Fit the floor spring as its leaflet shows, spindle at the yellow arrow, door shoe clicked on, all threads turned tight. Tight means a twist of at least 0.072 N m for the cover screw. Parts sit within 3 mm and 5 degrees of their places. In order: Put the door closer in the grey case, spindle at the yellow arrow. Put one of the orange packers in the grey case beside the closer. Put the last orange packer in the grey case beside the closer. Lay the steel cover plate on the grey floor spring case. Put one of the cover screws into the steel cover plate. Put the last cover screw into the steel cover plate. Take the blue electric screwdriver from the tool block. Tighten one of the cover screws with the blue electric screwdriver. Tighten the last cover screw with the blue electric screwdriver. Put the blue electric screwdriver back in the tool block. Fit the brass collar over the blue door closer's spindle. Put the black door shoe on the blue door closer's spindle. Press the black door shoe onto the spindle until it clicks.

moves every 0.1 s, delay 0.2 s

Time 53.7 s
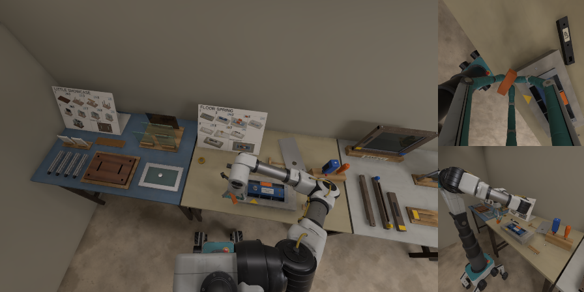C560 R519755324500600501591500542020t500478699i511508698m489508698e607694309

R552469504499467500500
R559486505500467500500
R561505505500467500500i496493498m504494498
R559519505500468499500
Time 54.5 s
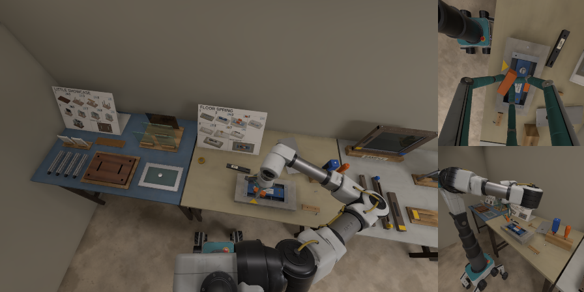C560 R553748328500600500539500592018t500478699i509508698m491508698e631677284

R515537500500487500500i497492498
R507527499500491500500
R502515500
hold
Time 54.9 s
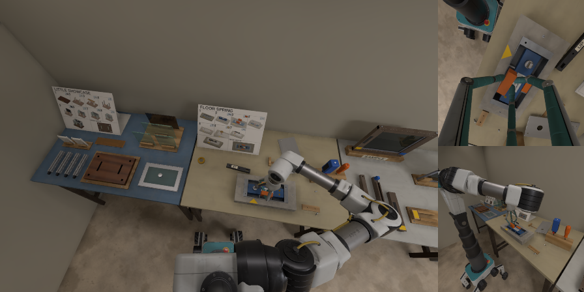C560 R561762328500600499520501598018t500478699i509508698m491508698e633678278

hold
Ri495494497m505494497
hold
hold
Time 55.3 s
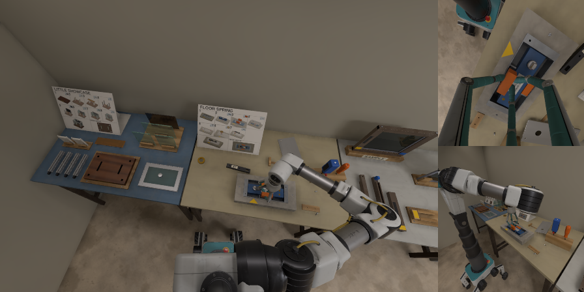C560 R562765329500600500517500599018t500478699i509508698m491508698e633678278

hold
R498501499499500499500
R498504499498500499500
R498508500497500498500
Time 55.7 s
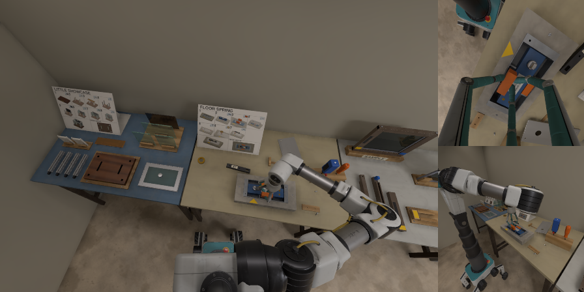C560 R562765329500600499517501599018t500478699i509508698m491508698e633678278

R499510500
R499512500498500499500
R499514499
R499516499
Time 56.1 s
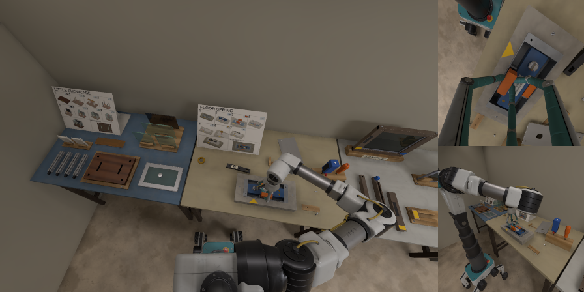C560 R562769329502600496517503599018t500478699i509508698m491508698e631680280

R499516499
R499512499
R499507499
R499503499
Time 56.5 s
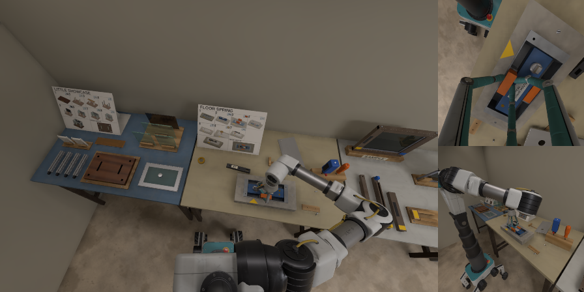C560 R562774329502600496517504599018t500478699i509508698m491508698e631683281

hold
hold
hold
Rt500507498i497495499m503495499
Rt500502500i499498500m501498500
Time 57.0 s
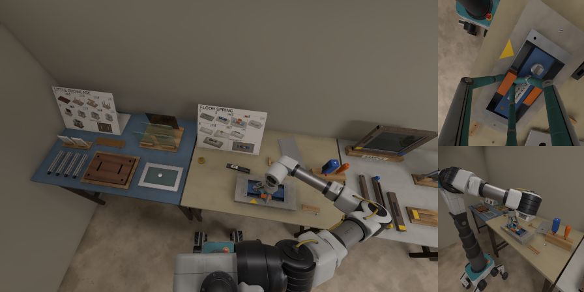C560 R562775329502600496517504599018t500478699i509508698m491508698e631683281

Rt500499500i501500500m499500500
Rt500499500i501501500m499501500
Rt500499500i502501500m498501500
Rt500498500i502501500m498501500
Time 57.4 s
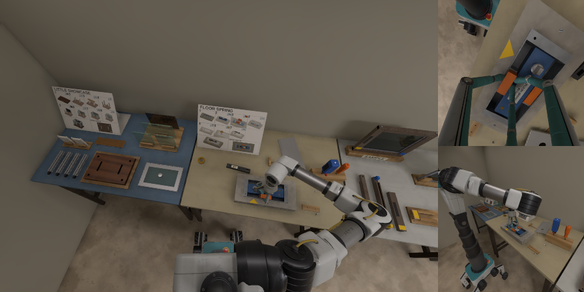C560 R562775329502600496517504599020t500476700i510509698m490509698e630683281

Rt500495500i507503500m493503500
Rt500496500i510504501m491504501
Rt500500499i509503501m491503501
Rt500502500
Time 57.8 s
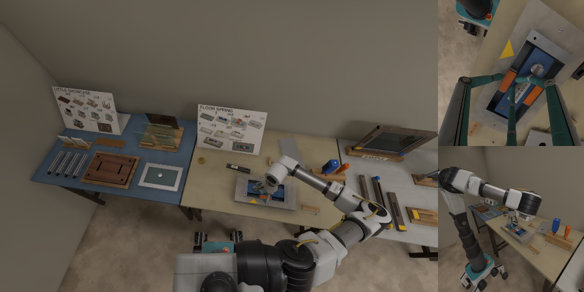C560 R562775329502600496517504599031t500472700i515511698m485511698e631683281

Ri503500500m497500500
hold
hold
R506486506502504499500t500495499i505503500m495503500
R514473515505509498500t500489499i510505500m490505500
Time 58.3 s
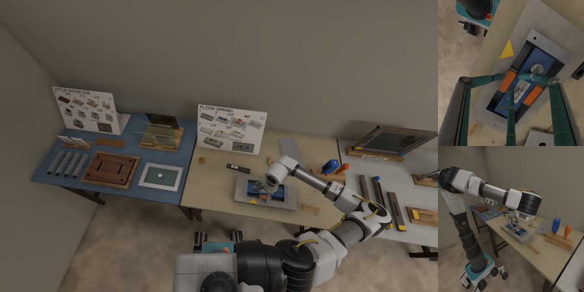C560 R562775329502600496517504599039t500474700i523513699m478513699e631683281

R528466529511517496500t500485500i513508500m486508500
R538469539515525495500t500484500i514508500m485508500
R545475545518531496500t500484500i515509500m485509500
R546479547520534498500t500484500i515509500m485508500
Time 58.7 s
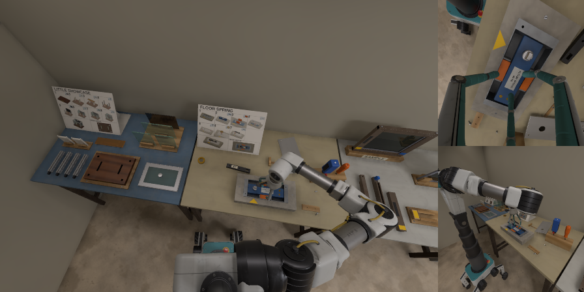C560 R570766337505600505532494594073t500457699i537521699m463521699e633678278

R546481547520536500500t500483500i515509500m485509500
R544483546519536502500t500483500i515508500m485508500
R544484547518537504500t500484500i515508500m486509500
R546485548516537506500t500484500i515508500m486508500
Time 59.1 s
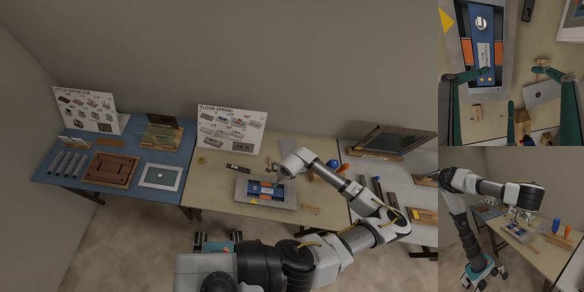C560 R586760354512597523566475571118t500434699i556533700m443533700e636673273

R548484551515537508500t500484500i514508500m486508500
R550484553513536509500t500484500i514508500m485508500
R548485552511531509500t500486500i512507500m488507500
R544487547508526508500t500492500m493504500
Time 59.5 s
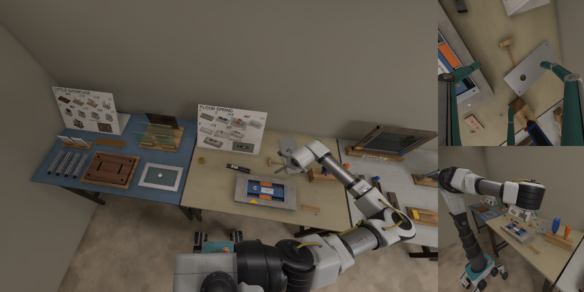C560 R602755372516593533591473532164t500411700i576544700m423544700e636672273

R534489536505518506500
R523491525503511504500
R513494514
R505496506502502500500
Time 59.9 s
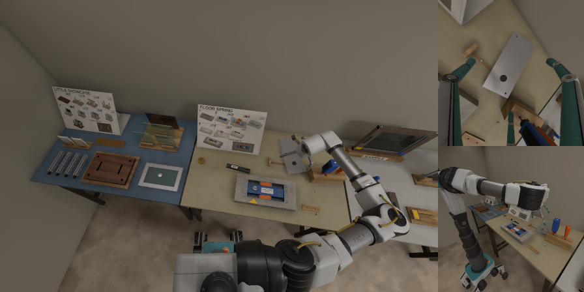C560 R614752384517592535597479508175t500403699i584548700m416548700e634674276

hold
hold
hold
hold
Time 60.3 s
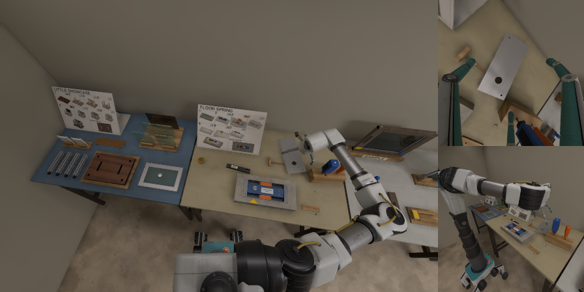C560 R617751387517592536598480505175t500403699i583548700m416548700e634674277

R502510505496500500500
R505521512493501501500e488511524
R508534521487501501500
R510540526483502502500
R510544526480501502500
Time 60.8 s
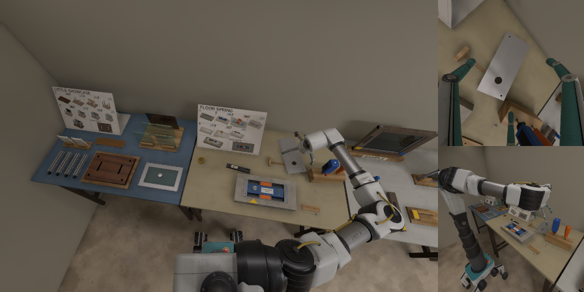C560 R618755389517593531598481505175t500403699i583548700m416548700e631677284

R509545525480501502500
R507542521482501501500
R506537516486501500500
R504530509491501500500
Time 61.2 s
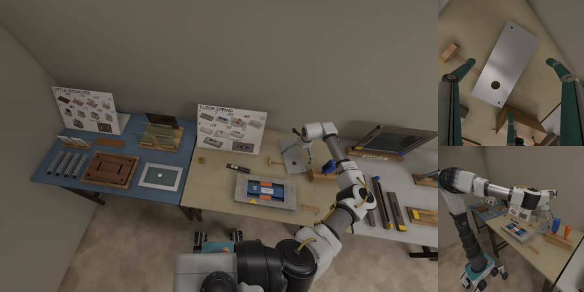C560 R621771397514599509599485508175t500403699i583548700m416548700e615684304

R502523503
R501515500
R500510498500500499500
hold
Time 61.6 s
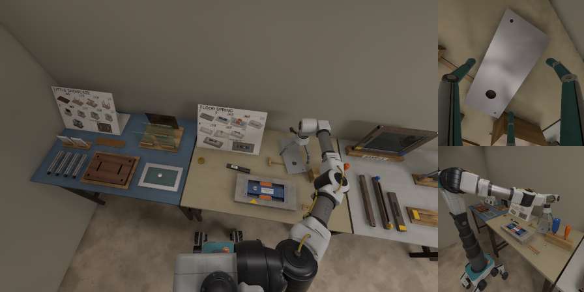C560 R623781399513599498599487508175t500403699i583548700m416548700e605687313

R499502499
R499499499
hold
hold
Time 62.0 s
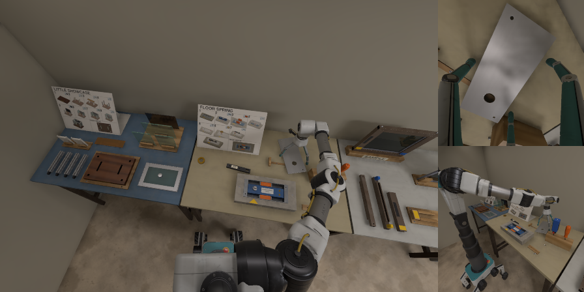C560 R623784399514599498599486509175t500403699i583548700m416548700e605687314

hold
hold
R499497498
hold
R498497497
R498497498
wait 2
